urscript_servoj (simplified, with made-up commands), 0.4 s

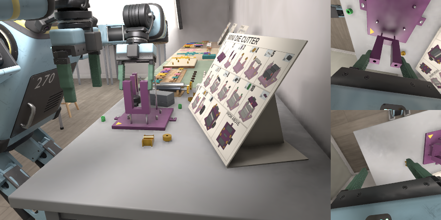R joints 148 66 -94 132 112 -98 66, 368 -279 185, 0 0 -100, 0 100 0, 110. L joints 121 16 -79 110 92 -81 3, 411 -56 134, 0 -34 -94, 100 -1 0, 76. Torso joints 337. Base. Camera 631 -764 311, -18 93 -33, 98 17 -4
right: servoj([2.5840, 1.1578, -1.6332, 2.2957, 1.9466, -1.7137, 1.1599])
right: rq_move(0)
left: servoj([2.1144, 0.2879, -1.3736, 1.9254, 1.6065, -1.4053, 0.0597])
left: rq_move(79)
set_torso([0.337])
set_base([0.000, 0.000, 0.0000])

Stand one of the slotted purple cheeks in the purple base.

right: servoj([2.5843, 1.1588, -1.6331, 2.2963, 1.9472, -1.7140, 1.1596])
left: servoj([2.0514, 0.2956, -1.4202, 1.9385, 1.5303, -1.3652, 0.0543])
left: rq_move(106)
